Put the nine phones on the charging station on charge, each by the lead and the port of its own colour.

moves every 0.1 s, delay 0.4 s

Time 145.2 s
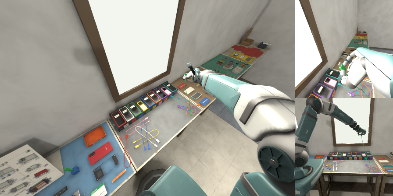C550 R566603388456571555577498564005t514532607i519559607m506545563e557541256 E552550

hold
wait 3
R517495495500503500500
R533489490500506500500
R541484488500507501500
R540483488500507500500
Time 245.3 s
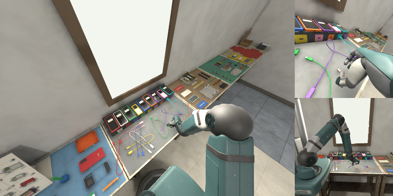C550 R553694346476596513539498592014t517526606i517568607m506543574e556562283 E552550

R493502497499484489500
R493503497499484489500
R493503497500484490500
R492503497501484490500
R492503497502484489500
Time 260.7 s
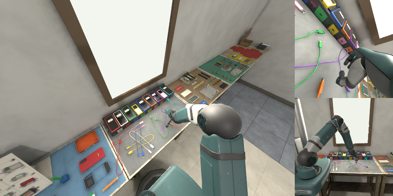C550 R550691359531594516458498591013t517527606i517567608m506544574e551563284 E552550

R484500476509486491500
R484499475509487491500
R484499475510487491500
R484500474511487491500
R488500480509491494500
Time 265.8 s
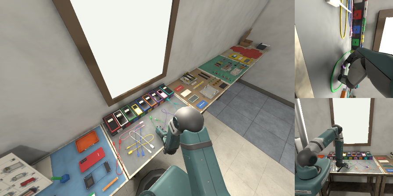C550 R535707338540570558422494562002t517535605i518558607m507544564e538580294 E552550

R500500500
R502500499499500499500
R504494500497501500500
R506486505494504502500
R508479510492507505500t502514491i503483489
R511475513490510507500t502510494i502487492m500500499
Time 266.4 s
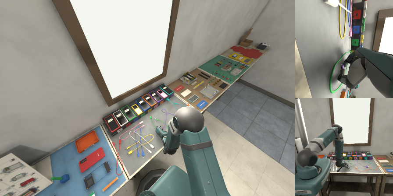C550 R535706337540571558422494562002t517534606i519557608m507545563e538579293 E552550

R512474515489512509500t501506496i501491494
R511475515489513510500
R511476515490514510500
R511477514491514510500i502491495
R511478514492514510500
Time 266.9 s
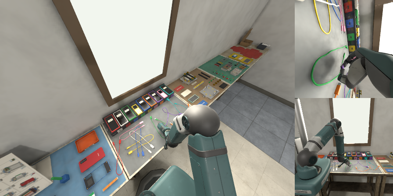C550 R539696342540582541431497573002t518534606i519557609m507545562e543565285 E552550

R511478513493515510500
R510479512494515510500
R510479512494516510500
R510480512495516510500
R510480512496516510500
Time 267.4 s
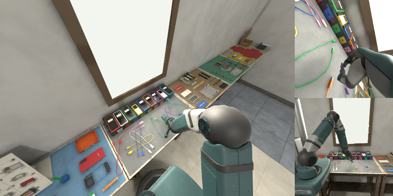C550 R544685348530594518452498588002t518534606i519556608m507545562e548555277 E552550

R509480511497516510500
R509480511497516510500
R509480510498516510500
R509479510499516510500
R509477510499516510500
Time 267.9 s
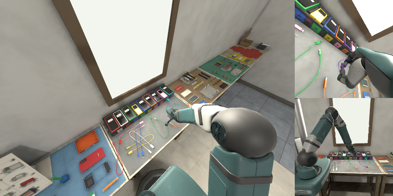C550 R549673354513599503482500598002t518534606i519556608m507545562e551551272 E552550

R509476510500517510500
R509474510501517510500
R509473510502516510500
R509471510503516510500
R509469511504516510500
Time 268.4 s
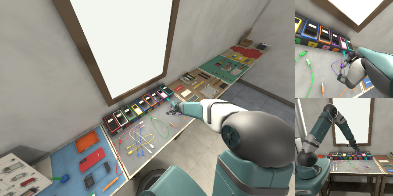C550 R552663359496600500509501600002t518534606i519556608m507545562e553548268 E552550

R509465511504516511500
R509461511504515510500
R509456511505515510500
R510452511506515510500
R510448512507514510500
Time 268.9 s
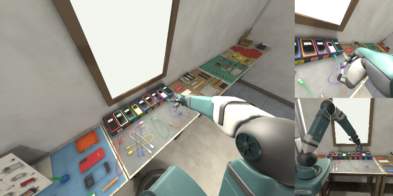C550 R556645365476597510540500592002t518534606i519556608m507545562e555544262 E552550

R510446512508513510500
R509445512508513510500
R509446512508512510500
R509447512509511509500
R510446513509510508500
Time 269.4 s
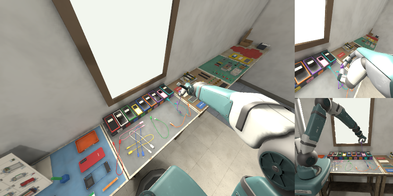C550 R560621372465590527559499580002t518534606i519556608m507545562e555539253 E552550

R510446513509509508500t500507495i502490494m500500501
R509447512510508508500t499506496i501491495
R506461509508506506500t500508495i501489494
R503481504t500507496i500490494
hold
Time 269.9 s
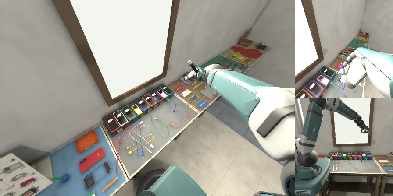C550 R565592379458577547574499567002t518534606i520556608m507545562e556537247 E552550

R501500500t500506496
hold
hold
hold
hold
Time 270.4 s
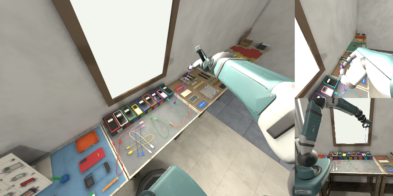C550 R566582381457572555577498563002t517534606i518557609m507545563e556536246 E552550

hold
hold
hold
hold
hold
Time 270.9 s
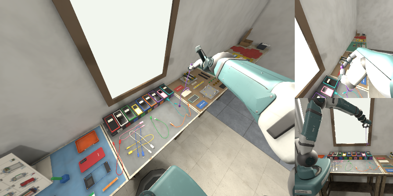C550 R567582381457572555577498563002t517534606i518557609m507545563e556536246 E552550

hold
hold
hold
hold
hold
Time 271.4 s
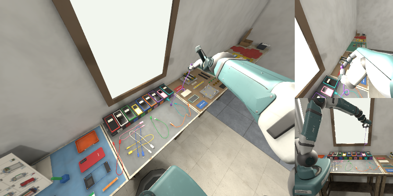C550 R567582381457572555577498563002t517534606i518557609m507545563e556536246 E552550

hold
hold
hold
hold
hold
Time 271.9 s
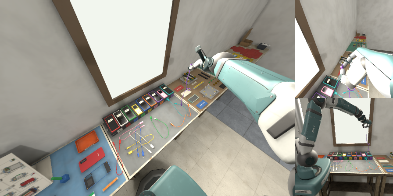C550 R567582381457572555577498563002t517534606i518557609m507545563e556536246 E552550

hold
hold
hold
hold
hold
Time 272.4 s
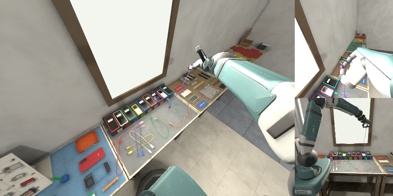C550 R567582381457572555577498563002t517534606i518557609m507545563e556536246 E552550

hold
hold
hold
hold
R504507512500501501500
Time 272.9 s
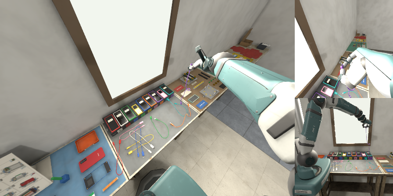C550 R567582381457572555577498563002t517534606i518557609m507545563e556536246 E552550

R509514525
R512520532500501500500
R512519532501501500500t500505497i502491495
R511517530501501500500t500506496i502490494
R511517529501501500500t500507496i502489493
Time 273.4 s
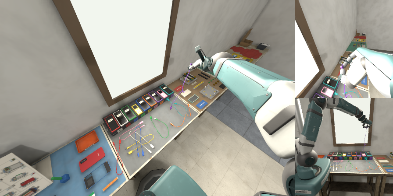C550 R568585386457571555578499562002t517534606i518557609m507545563e557538251 E552550

R512519530m500500499
R512519531501501500500t500505497i502491495
R512518530t500507496i502490494
R512518530501501501500t501508495i503488492
R512519529501501501500t501510494i503487491
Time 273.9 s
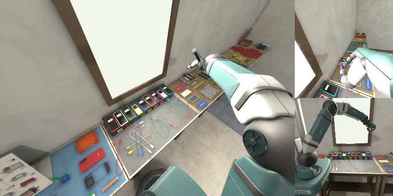C550 R574594402458571556579498561002t517534606i518556609m507545563e560548267 E552550

R511521526501501500500t501511493i503486490m500500501
R509525514501501500500t501513492i503484489
R509528499t501512493i503485490
R515522483500503500500t500507496i501489493m500500499
R521514472500504500500t500505497i501492495
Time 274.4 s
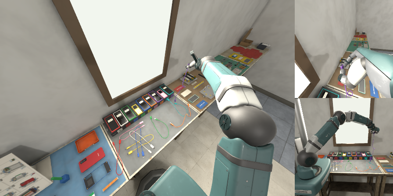C550 R580604418459571557580498560002t517534606i518556609m507545562e564562282 E552550

R524513467500505500500
R525516466500505500500i502491494
R524524467500505500500t501507496i502489493m500500501
R524532467500505500500t501506497i501490494
R521537467499504500500i499491495
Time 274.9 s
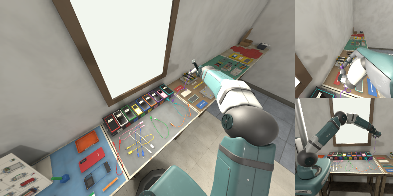C550 R588615410462570560583498555002t517534606i519556609m507545562e566557278 E552550

R518538467499504500500t501507496i497491494
R509538465500503500500t501509495i501489493
R500537464t501511493i502487491
R489535463499500500500t501512492i501486490
R481534465498498500500t502513492i501485489
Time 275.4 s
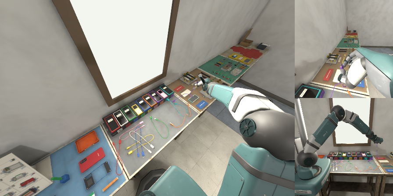C550 R599631393467570563587498548002t517534607i519556609m507545563e569553271 E552550

R474533469497496499500
R469534473496494498500t501512493i501486490
R465533478495492497500t501508495i502489493m500500499
R462533481494490496500t501505496i502492495
R461534484493489495500i500492495
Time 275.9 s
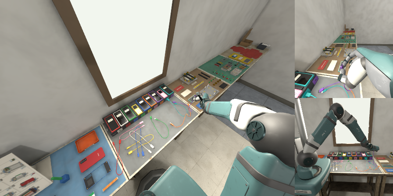C550 R593650374467571561587498549002t517534607i519556609m507545563e568550269 E552550

R461534487493488495500
R463533493492487494500m500500501
R465533500491486493500
R468532507491485492500
R471529512492485491500t501506496i502491495
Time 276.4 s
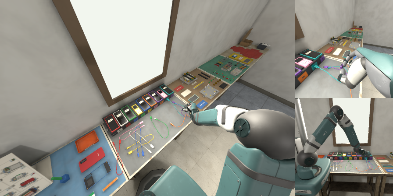C550 R574668364463580547577498564002t517534606i519556608m507545562e564553274 E552550

R474527514493485491500t500508496i502490494
R475527514494485491500t500509495i502488493
R478526513495485491500t501511494i503487492
R482523512495485491500t501513492i502486490
R486520511496487491500t502512493i501488492
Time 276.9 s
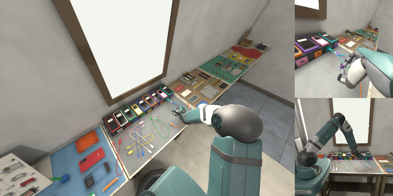C550 R559685367466591525557499582002t517534607i519556608m507545563e558563284 E552550

R490518510497488492500t502507496i501493497
R493518509497488492500t502508497i502492497
R495514507498490493500t500501503i499501503m500498511
R498507504t500503502
Rt500504501
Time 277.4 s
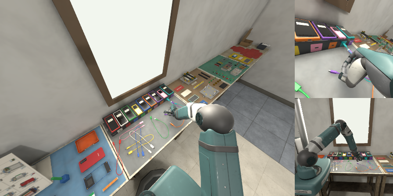C550 R550697373477597509534499594000t517539604i520550605m507545563e554573291 E552550

Rt501502499i501498499
R500500500500500500500t501502498i501497498m500501498
Rm500500497
Ri500498499m500500497
Rm500500497
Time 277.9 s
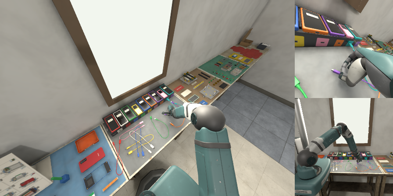C550 R549701374482598506526499597000t517540607i520551608m507543573e553577293 E552550

hold
hold
hold
Rt500501499i500499499
hold
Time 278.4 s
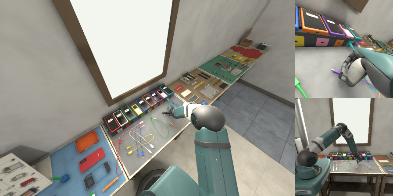C550 R549701374482598505526499597000t517539606i520551608m507544569e553577293 E552550

hold
hold
hold
hold
Rt501502499
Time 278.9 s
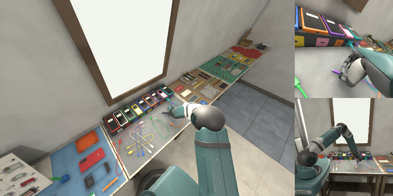C550 R549701374482598505526499597000t517539606i519551607m507544569e553577293 E552550

hold
hold
hold
hold
hold
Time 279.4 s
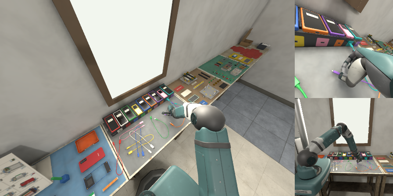C550 R549701374482598505526499597000t517539606i519551607m507544569e553577293 E552550

hold
hold
hold
hold
hold
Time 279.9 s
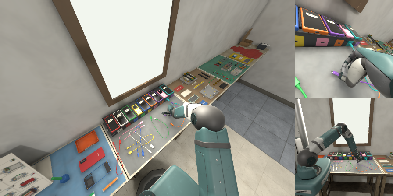C550 R549701374482598505526499597000t517539606i519551607m507544569e553577293 E552550

hold
hold
hold
hold
hold
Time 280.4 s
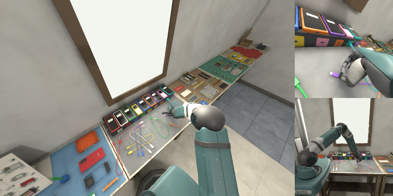C550 R549701374482598505526499597000t517539606i519551607m507544569e553577293 E552550

R503487502t500501499
R506476505500502501500t500498499i500504500m500500501
R510474511501506503500t500492502i499512501m499500502
R512481517502510506500t500488501i498516501m499500505
R513490521503512508500t500489501i498513501
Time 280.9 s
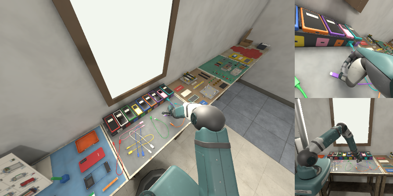C550 R550697375483598506526499597000t517539606i519551607m507544569e554576293 E552550

R513496523504513509500m500500502
R514499524505514509500t500498499m500500501
R515499525506514510500
R516499526506513510500i500500499m500500501
R516498526507513509500
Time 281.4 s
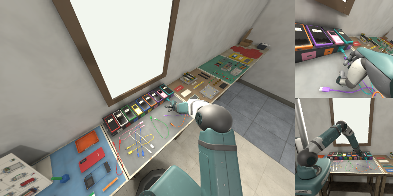C550 R555691384474596513542499591014t517527607i517567608m506543573e556575292 E552550

R516498527508513510500
R517499528509512510500
R517499530509511509500
R518499531510511509500
R519498532511511510500
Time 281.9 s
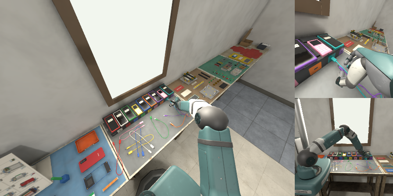C550 R562690398462587531563499578014t517526606i517568607m506543574e560583296 E552550

R518499530511510509500
R512499519507506505500
R506500506503502502500
R502499500
hold
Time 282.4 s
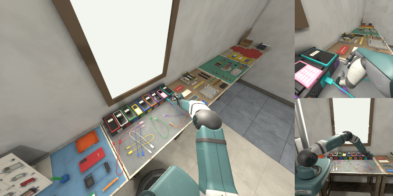C550 R572689416457572555577499563014t517526606i517568607m506543574e563596300 E552550

R500501499t500501500
R498508492t501506498i501495498m500500499
R496514485t500502500i500497500m500501500
R494519482t500508497i501492497m500500499
R494519483501499500500t500498501i500501501m500500501
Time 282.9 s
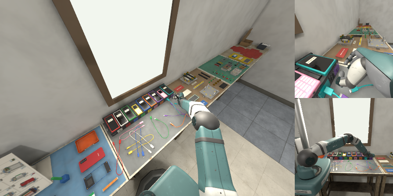C550 R572689417457571556578498563014t517527606i517568607m506543574e564598300 E552550

R496518488t500506498i501494498m500500499
R498516494t500496502i499503502m500500501
R499515499
R499513500
R499512499
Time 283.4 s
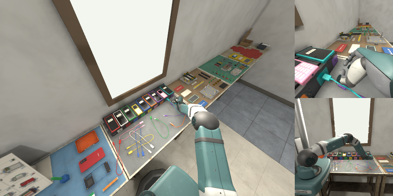C550 R570697409456570556578498563007t518532605i518563606m506543574e564599300 E552550

R498509498
R495506496500499500500
R493503494
R492501493500499500500
R493501494500499500500
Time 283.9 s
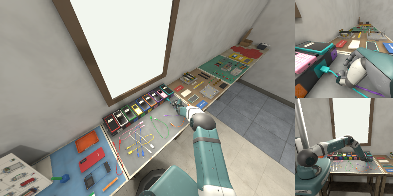C550 R569704409456570556577498563011t518529606i517565608m506543574e563604301 E552550

R495503497
R498506499t499499500
R499507499
R500506499
R500506499
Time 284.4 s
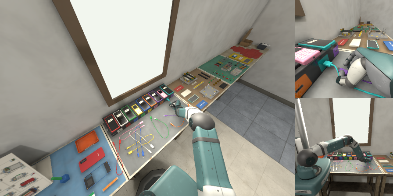C550 R566705406455570555576498564011t518529606i517565608m506543574e562603301 E552550

hold
Rt499499501
hold
hold
hold
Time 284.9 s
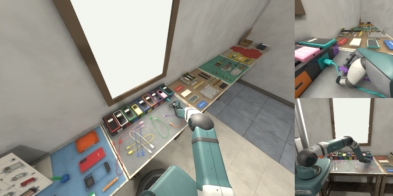C550 R566706407456570556576497565011t517528606i517565608m506543574e562604302 E552550

Rm501501501
hold
Rt499500500
hold
hold
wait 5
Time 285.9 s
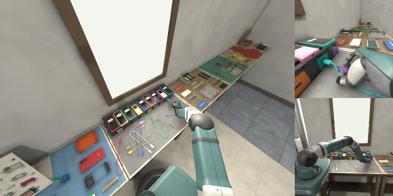C550 R567706407456571556576496565011t517529606i517565608m506543574e562604302 E552550

Rt500499500
hold
hold
hold
hold
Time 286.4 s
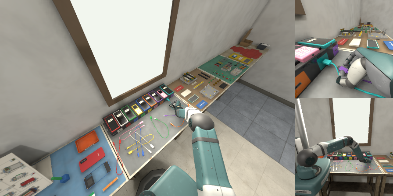C550 R567706407456571556576496565011t517529606i517565608m506544574e562604302 E552550

hold
Rm500501500
hold
Rt500504500i500495500
Rm500499500
Rt500504500i500495500
Ri501495500
Rt500502500i500497500
R496507500t501503498i501494497m500500499
R496509500499500501500t502512494i503487493m500500497
R496511500t502519490i504481488
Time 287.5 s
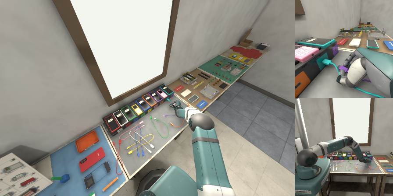C550 R567706406456571556576496565006t517532607i518561608m506543574e562604302 E552550

R496511500t502520489i503481488m501500497
R495512500m501500497
Rm501500497
Ri504480487m501500497
Rm501500497
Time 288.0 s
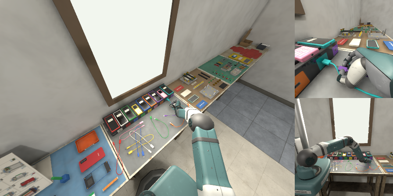C550 R567707407456571556576496565004t518532606i519559608m505544572e563605303 E552550

hold
Rt502520488m500500497
hold
R495513499501503505500t502524485i505477484m500500497
R496513499504506509500t503525484i506476483m501500497
